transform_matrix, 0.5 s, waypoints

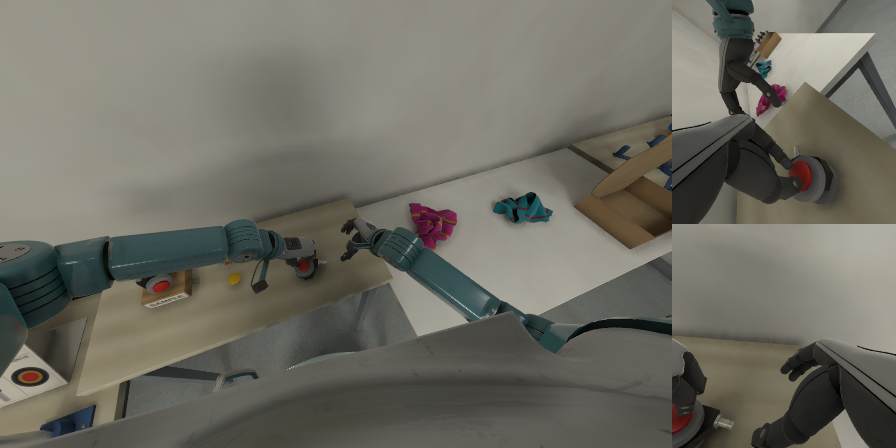R 420 -121 103, 15 48 -86, 95 -31 0, 76, tips 15 1 124, 22 92 125, 4 92 125. L 403 6 80, 14 2 -99, -19 98 0, 5, tips 15 -32 125, 16 -61 126, 7 -44 74. Base. Camera 98 -17 652, 58 -14 -80, -23 -97 0
right matrix: 0.269 0.951 0.154 0.420 0.821 -0.310 0.479 -0.121 0.503 -0.002 -0.864 0.103; gripper: 0.076; thumb: 0.015 0.001 0.124; index: 0.022 0.092 0.125; middle: 0.004 0.092 0.125
left matrix: -0.972 -0.189 0.139 0.403 -0.187 0.982 0.023 0.006 -0.140 -0.004 -0.990 0.080; gripper: 0.005; thumb: 0.015 -0.032 0.125; index: 0.016 -0.061 0.126; middle: 0.007 -0.044 0.074
base: 0.000 0.000 0.000

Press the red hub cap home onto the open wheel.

right gripper: 0.077; thumb: 0.015 0.002 0.124; index: 0.021 0.093 0.125; middle: 0.004 0.093 0.125
left matrix: -0.972 -0.189 0.139 0.403 -0.187 0.982 0.023 0.006 -0.140 -0.004 -0.990 0.076; gripper: 0.002; thumb: 0.015 -0.035 0.124; index: 0.016 -0.060 0.126
base: 0.000 0.001 0.000
